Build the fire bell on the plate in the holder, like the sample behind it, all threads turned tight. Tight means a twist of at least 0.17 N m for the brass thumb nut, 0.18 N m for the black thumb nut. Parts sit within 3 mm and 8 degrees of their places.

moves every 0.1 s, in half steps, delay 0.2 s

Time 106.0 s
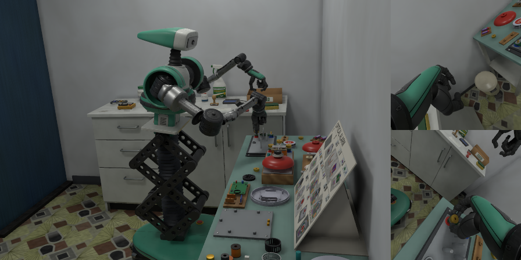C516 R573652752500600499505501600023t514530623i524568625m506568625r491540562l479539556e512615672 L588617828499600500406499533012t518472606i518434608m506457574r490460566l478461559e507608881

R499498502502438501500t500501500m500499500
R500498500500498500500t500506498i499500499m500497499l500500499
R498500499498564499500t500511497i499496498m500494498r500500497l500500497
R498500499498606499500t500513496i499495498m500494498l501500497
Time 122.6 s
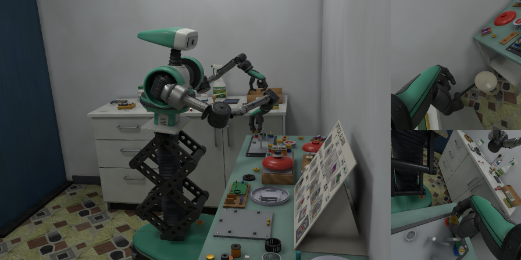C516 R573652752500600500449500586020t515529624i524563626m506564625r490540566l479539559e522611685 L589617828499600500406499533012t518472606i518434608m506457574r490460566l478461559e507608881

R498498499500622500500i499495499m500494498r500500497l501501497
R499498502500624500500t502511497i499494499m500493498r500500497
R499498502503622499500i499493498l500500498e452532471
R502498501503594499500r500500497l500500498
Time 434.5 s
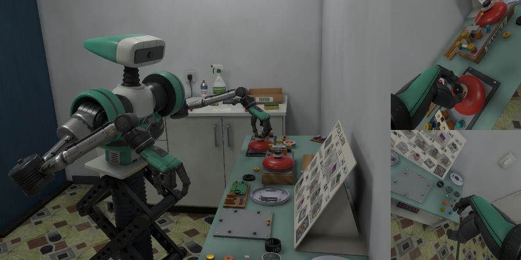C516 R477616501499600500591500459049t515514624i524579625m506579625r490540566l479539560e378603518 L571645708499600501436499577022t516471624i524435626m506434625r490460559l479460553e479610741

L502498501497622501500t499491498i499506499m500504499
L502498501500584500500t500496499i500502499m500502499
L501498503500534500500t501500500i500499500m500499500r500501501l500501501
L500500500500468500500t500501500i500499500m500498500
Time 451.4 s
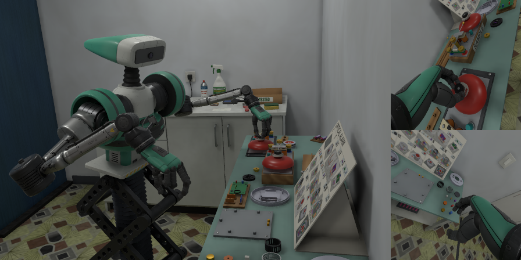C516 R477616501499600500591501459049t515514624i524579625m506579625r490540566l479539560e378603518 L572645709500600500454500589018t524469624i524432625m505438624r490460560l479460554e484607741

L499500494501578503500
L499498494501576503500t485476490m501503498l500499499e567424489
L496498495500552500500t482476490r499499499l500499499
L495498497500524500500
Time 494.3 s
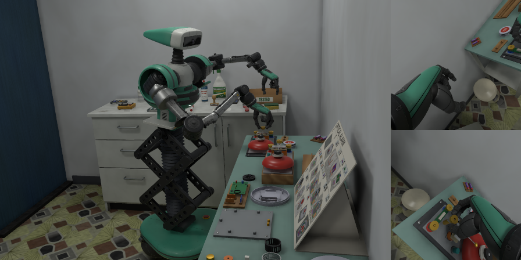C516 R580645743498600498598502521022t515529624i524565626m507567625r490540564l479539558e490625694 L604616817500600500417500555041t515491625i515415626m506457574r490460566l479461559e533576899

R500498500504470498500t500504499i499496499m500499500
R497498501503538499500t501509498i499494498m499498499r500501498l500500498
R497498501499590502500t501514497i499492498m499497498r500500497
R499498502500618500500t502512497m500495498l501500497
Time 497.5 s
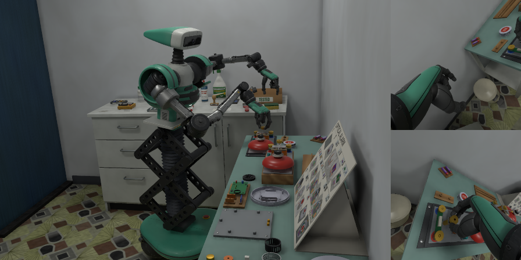C516 R580645744499600500580500441017t515531624i525562626m506565625r490541557l478540552e498628709 L605616818500600500417500555041t515491625i515415626m506457574r490460566l479461559e533576899

R497500498500380500500t500498500i500503500m500503500
R498498499503374499500t500501500i499496500m499496500r500499508l500499507
R500498500503374499500i498498500
R501496498503382499500i499498500m500494500
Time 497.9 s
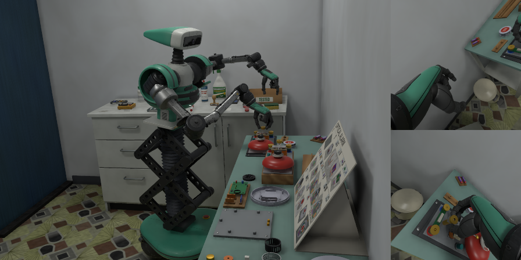C516 R579645743498600499600502499023t515528625i525565626m507568625r490541559l479540553e491626696 L604616817500600500417500555041t515491625i515415626m506457574r490460566l479461559e533576899

R500496500504420498500t501503499i499496499m500499499l500500501
R500496500504470498500t501509498i499493498m500498498r500501498l500500499
R497498501501536498500t501513496i499491497m500496497r500500497l501500497
R497500501500590500500t501510497i499493498m500498499r500500497
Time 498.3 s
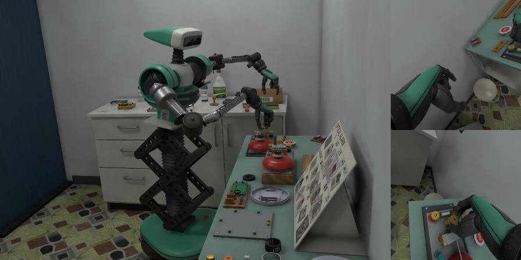C516 R580645743499600499579502561019t515529624i524563626m506563625r490540566l479539560e491621692 L605617817500600500417500555041t515491625i515415626m506457574r490460566l479461559e533576899

R499500502500618500500r500500497l501501497
R501498503500624500500t503510498i498492498m500496499r500500497
R501498503498626499500t503511497r500500497l500500498
R501498503498618499500t502509498i499493498l500500499
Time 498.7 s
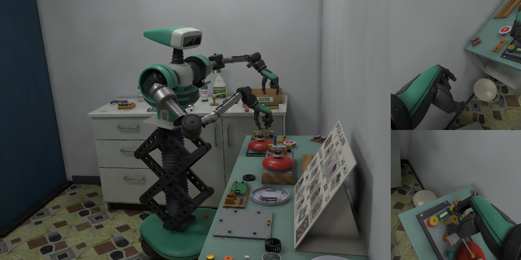C516 R580645743498600500600502505017t514531624i524563626m506564625r490540562l479540556e492626697 L604616817500600500417500555041t515491625i515415626m506457574r490460566l479461559e533576899

R499498502498580499500t501503499i500498499m500499500r500500501
R499498502498528499500t500500499i500501500m500501500l500500501
R500498500499460502500t500499500i500502500m500502500
R500498500499408502500t500499500i500502500m500503500e464490435
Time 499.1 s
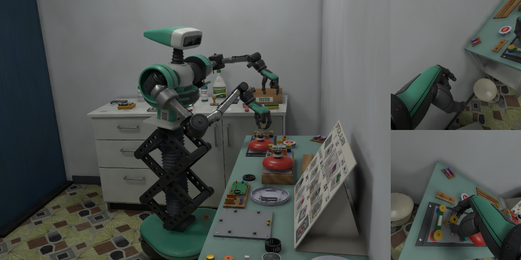C516 R580645744500600500581500441018t513530624i525563626m506564625r490540561l479540555e498628708 L605616818500600500417500555041t515491625i515415626m506457574r490460566l479461559e533576899

R499498497500382500500t500498500i500503500m500503500
R497500498500376500500t502502500i499495499m500497500r500500504l500499504
R498500499503374499500t502505500
R501498498503382499500t501504500m500495500
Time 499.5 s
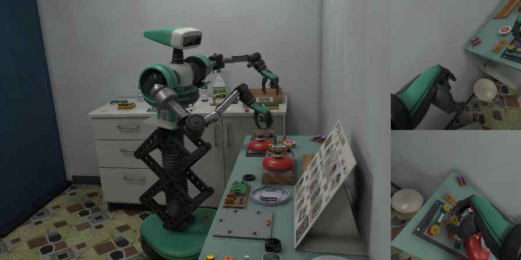C516 R580645744499600499600501499023t513528624i525566626m506567625r490540562l479540556e491625695 L604616817500600500417500555041t515491625i515415626m506457574r490460566l479461559e533576899

R501496498504420498500t501500500i499498499m500499500
R500498500501472498500t501505499i499496499m500498499l500500499
R499498502500538500500t501510497i499494498m500497498r500500497l501500497
R498498503500590500500t500513496i499492498m500496498
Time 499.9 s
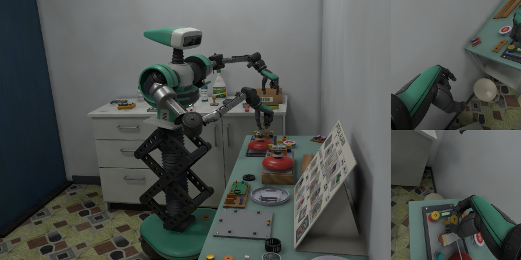C516 R580645743499600499579501562019t515529624i524564626m506564625r490540566l478539560e491621691 L605617817500600500417500555041t515491625i515415626m506457574r490460566l479461559e533576899

R499498502501618498500l501501497
R499498502501626498500t502512497i499492498m500494498r500500497l501501497
R502498501500626500500
R502498501500618500500t502509498i499494499m499496499
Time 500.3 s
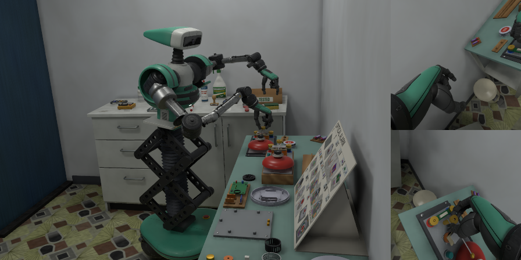C516 R580645743499600500600501505017t513531624i524563626m507564625r491540563l479539556e492625696 L604616817500600500417500555041t515491625i515415626m506457574r490460566l479461559e533576899

R499498502498580499500t501503499i499498499m500499499r500500501l500500501
R499498502497530501500t500500499i500501500m500501500r500500502
R500498500499462502500t500499500i500502500m500502500
R499498497499408502500t500499500i500502500m500502500e465490433
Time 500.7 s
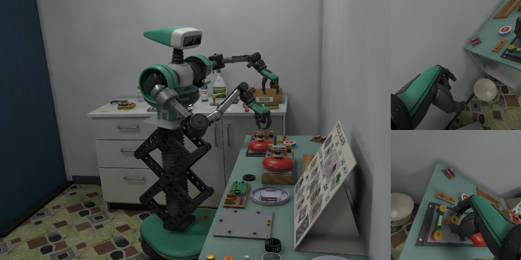C516 R580645744500600500581500442018t513530624i524563626m506564625r491540561l479540555e498627707 L605616818500600500417500555041t515491625i515415626m506457574r490460566l479461559e533576899

R498500496500382500500t501498500i500503500m500503500
R498498499501376498500t502502500i499495499m500497500r499500504l500499504
R500498500501374498500t502504500
R501496498501382498500m500495500
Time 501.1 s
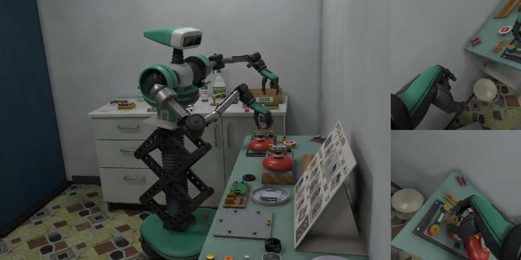C516 R579645743498600499600502499023t513528624i524566626m506567625r491540563l479540556e491624695 L604616817500600500417500555041t515491625i515415626m506457574r490460566l479461559e533576899

R501498498503420499500t501501500i500498500m500500499
R500498500503472499500t501506499i499496499m500498499r500500498l500501499
R497498501503538499500t500511497i499493498m500497498r500500497l501500497
R497500501500590500500t500513496m500495498l501500497
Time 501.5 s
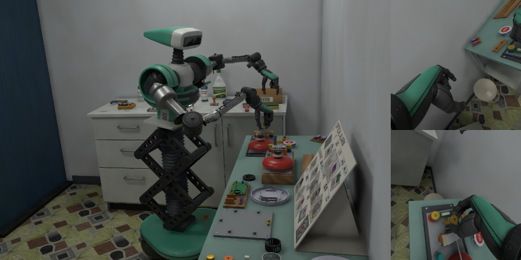C516 R580645743499600499579502562019t515529624i524564626m506564625r490540566l479539560e491620691 L605616817500600500417500555041t515491625i515415626m506457574r490460566l479461559e533576899

R499500502500618500500t501513496i499492497m500494498r500500497l501500497
R501498503500626500500i499491498r500500497
R502498501500626500500t503511497m499493498l500500498
R502498501498618499500r500500497l500500498
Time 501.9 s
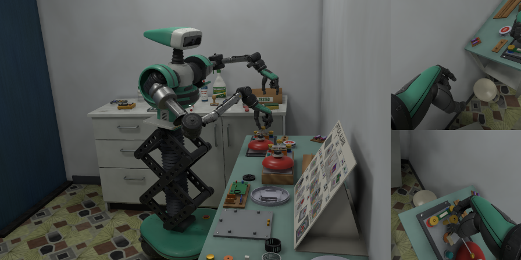C516 R580645743499600500600501505017t513532624i524563625m507563625r490540563l479539556e492625696 L604616817500600500417500555041t515491625i515415626m506457574r490460566l479461559e533576899

R499498502498578499500
R499498502498534499500t504513496i498493497m500495498r500501497l500501498
hold
hold
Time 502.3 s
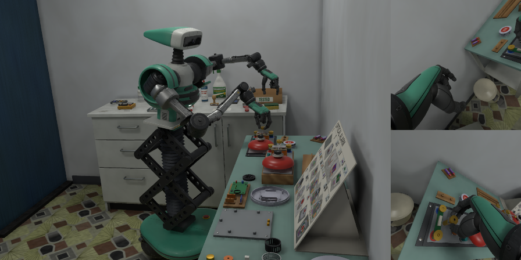C516 R580645744499600500583501444017t513531624i525562626m506562625r490540560l479539554e498627706 L605616818500600500417500555041t515491625i515415626m506457574r490460566l479461559e533576899

Rt503509498i499495499m500497499r500501498l500501498
hold
Rr500501499l500501499
R499496502i499494498r500502499
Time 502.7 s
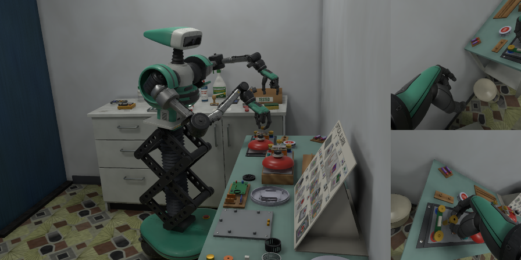C516 R580645744500600500581500441017t514531624i524563626m506563625r490541557l478541552e498627707 L604616817500600500417500555041t515491625i515415626m506457574r490460566l479461559e533576899

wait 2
R499498502500502500500t502507499i499495499m500497499
R499498502500496500500t501502500i500498500m500499500
R500498500500456500500t500499500i500501500m500501500r500499500
R500498500500408500500i500501500m500501500e462490434
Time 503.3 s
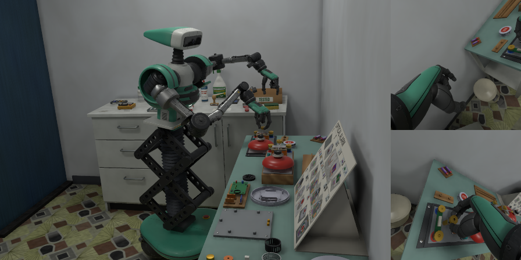C516 R580645744499600500581500441018t514531624i524563626m506563625r490543556l478541551e498627707 L605616817500600500417500555041t515491625i515415626m506457574r490460566l479461559e533576899

R498500499500382500500t500498500i500502500m500502500
R498498499500376500500t501501500i499495499m500499500r500498510l501498509
R498500499502376501500t501506499m500497499l501498508
R501498498503384499500t502511497i499493498m500494498r500500505l501499504
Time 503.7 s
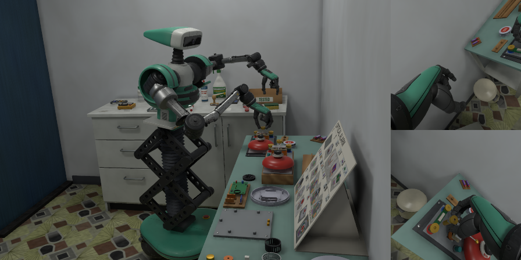C516 R580645744499600499599502511021t514529625i524564626m506565626r490541558l478541553e491624694 L604616817500600500417500555041t515491625i515415626m506457574r490460566l479461559e533576899

R501498498504422498500t501514496i499492497m500493497r500500497l500500498
R501498498503472499500m500494498r500500497
R498498499500538500500t499512497i499494499m500496499r500500497l501500498
R499498502500590500500t499509498i499496499m500497499r500500497l501501498
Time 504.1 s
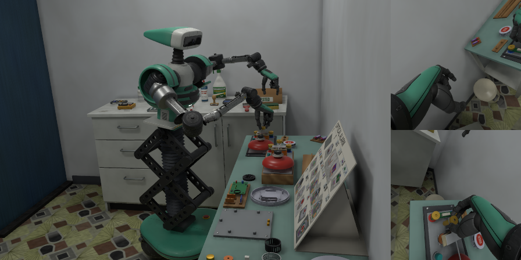C516 R580645744499600500579501561017t516531624i524562625m506563625r491540562l479539556e491620690 L605616817500600500417500555041t515491625i515415626m506457574r490460566l479461559e533576899

R499500502500618500500i499495499l501501498
R500500500500626500500t501510497i498494498m500495498r499500497l500500498
R501500498500626500500t502511497m500494498l500500498
R500498500498618499500t501509497i499495498m500495498r500501499
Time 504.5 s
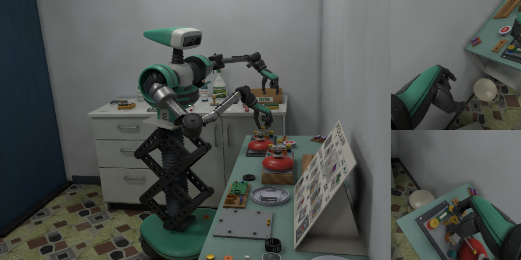C516 R580645744499600500600501494017t514531624i524562626m506564625r490540559l479540554e492624695 L604616817500600500417500555041t515491625i515415626m506457574r490460566l479461559e533576899

R500498500497580501500t500503499i500498499m500499499r500500501l501500500
R500498500497528501500t499500500i501500500m500501500l501500501
R499498497499460502500t500499500i500501500m500502500r500500501
R497500498500408500500t500498500i500502500m500502500l500500501e461490433
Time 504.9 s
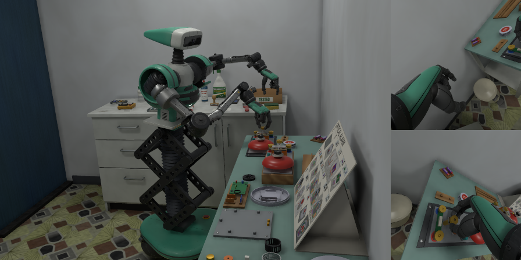C516 R580645744499600500581500442019t514530624i525563626m506565625r490540559l479540553e499626706 L605617818500600500417500555041t515491625i515415626m506457574r490460566l479461559e533576899

R497500498500382500500t500498500i500503500m500503500
R498500499500374500500t501501500i499496500m500497500r500500507l500499506
R500498500502374501500t501501500m500495500
R501498498503382499500i499499500
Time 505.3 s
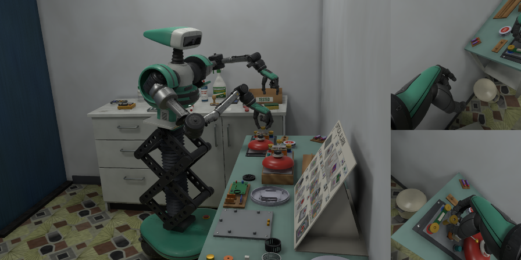C516 R579645744498600498599502510023t514528624i525565626m506567625r491540561l479540555e491623694 L604616817500600500417500555041t515491625i515415626m506457574r490460566l479461559e533576899

R500498500504420498500t501501500i499497499m500499500
R499496502504470498500t501506498i499495498m500498498r500500499l500500499
R497498501503538499500t501512497i499492498m500496498r500500497l500500497
R497500501500590500500t501514496m500494497
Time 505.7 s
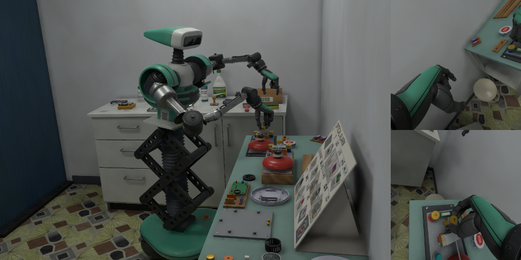C516 R580645744499600499579501561019t515529624i524562626m506564626r490540566l479539559e491619690 L605616817500600500417500555041t515491625i515415626m506457574r490460566l479461559e533576899

R499498502500618500500t501511497r500500497l501500497
R499498502500624500500t502511497i499493498r500500497
R499498502500626500500l501501498
R500498500498618499500t502508498i499495498m499495498
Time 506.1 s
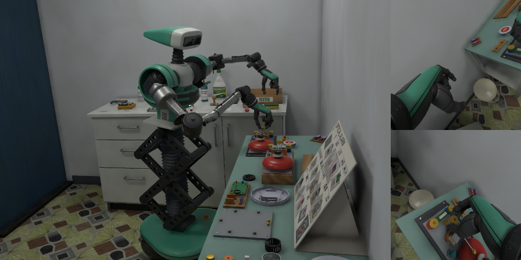C516 R580645744499600500600501494017t514531624i524562626m507564625r491540562l479539556e492624695 L604616817500600500417500555041t515491625i515415626m506457574r490460566l479461559e533576899

R499498502497580501500t500503499i499498499m500498499r500500501l500500501
R499498502497528501500t500499500i500501500m500501500
R500498500499460502500i500502500m500502500
R498498499500408500500t501498500i500502500m500502500e462488434
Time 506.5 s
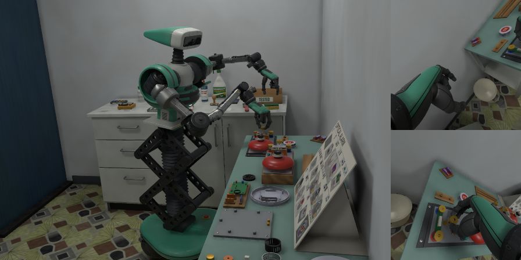C516 R580645744500600500581500441018t514530624i524562626m506565625r491540562l479539556e499625706 L605616818500600500417500555041t515491625i515415626m506457574r490460566l479461559e533576899

R497500498500382500500t500498500i500503500m500502500
R498500496500376500500t501500500i499496500m500498500r499500504l500500504
R501498498502374501500t501500500m500495500
R501496498503382499500i499499499
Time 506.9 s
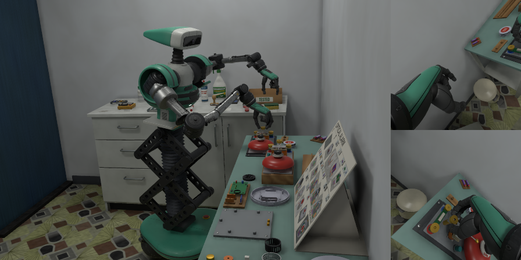C516 R579645744499600499600501499023t514528624i525565626m506567625r491540562l479539556e493624696 L604616817500600500417500555041t515491625i515415626m506457574r490460566l479461559e533576899

R500496500504420498500t500504499i499498498m500499499l500500501
R498498499502472497500t500509498i499496498m500499498r500500498l500500498
R498498499501538498500t501513497i499493499m500497498r500500497
R499500502500590500500t500508498i500495499m500498499l501500497
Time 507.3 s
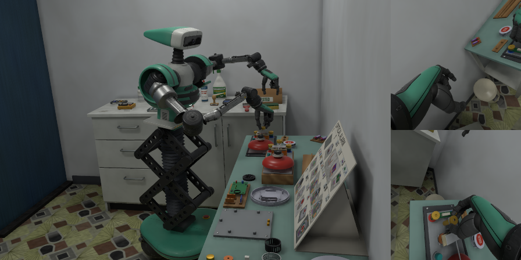C516 R580645744499600499579501561019t516529624i523563625m506564625r490540566l479539559e491619689 L605616817500600500417500555041t515491625i515415626m506457574r490460566l479461559e533576899

R501500503500618500500r500500497l501501497
R502500501500624500500t501508498i499494498m499496499r500500497
R503498499500626500500t502509498l501500498
R500498500500618500500t502510497m500495498r500500497l500500498
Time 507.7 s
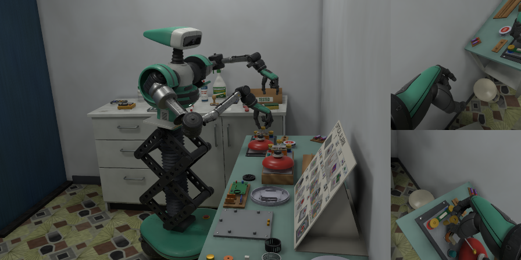C516 R580645744499600500600501494017t514531624i524562625m506565625r490540562l479540556e492623695 L604616818500600500417500555041t515491625i515415626m506457574r490460566l479461559e533576899

R500498500498578499500t502511497i499494498m500495498l500500498
Rr500501497l500500498
Rl500501498
hold
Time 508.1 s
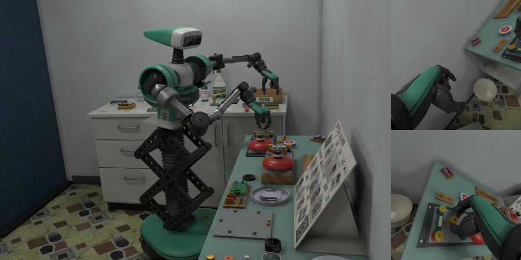C516 R580645744500600500581500442017t515531624i524561625m506564624r490540559l479540554e498625705 L605617818500600500417500555041t515491625i515415626m506457574r490460566l479461559e533576899

R498498499499500502500t501508498i499496499m500496499
R498498499499502502500t500503500i500498500m500499500l500499500
R498500499500496500500t500499500i500501500m500501500r500500501l500499501
R498500499502454501500t500499500m500501500e481494461
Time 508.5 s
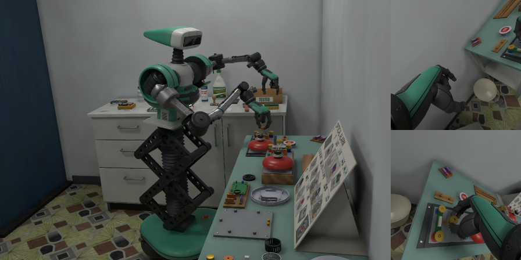C516 R580645744499600499581500441018t515531624i524562625m506564625r490541557l478541552e499625706 L605616818500600500417500555041t515491625i515415626m506457574r490460566l479461559e533576899

R498500499502408501500t500498500i500502500m500502500
R498500496500382500500t500498500i500502500m500503500
R498500499501374498500t500500501i499500500m500498500r500499508l501499507
R500498500503374499500m500496500
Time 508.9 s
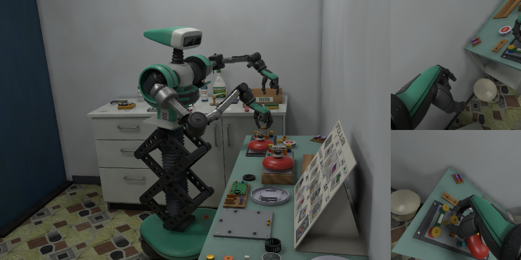C516 R580645744498600499599501488022t515528624i525565625m506567625r490541558l478540553e493623695 L604616817500600500417500555041t515491625i515415626m506457574r490460566l479461559e533576899

R500496500503382499500i499500500r500500506
R501496498504422498500t500503499i500499500m500500499
R500498500504472498500t501508498i500496499m500499499r500501499l500500499
R499498502500538500500t501512496i499494498m500497498r500500497l501500497
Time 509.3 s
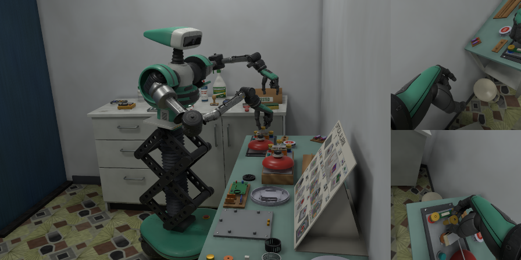C516 R580645743499600499580502560021t515529625i524565625m506564625r490540566l479539560e491618689 L605616817500600500417500555041t515491625i515415626m506457574r490460566l479461559e533576899

R499498502500590500500t500509498i499496499m500497499
R499498502500618500500t501508498i499496499m500497499r500500497l501500497
R501498503500624500500t502509498i499495499m500496499r500500497l501500497
R502498501498626499500t502510497i499493498r500500497
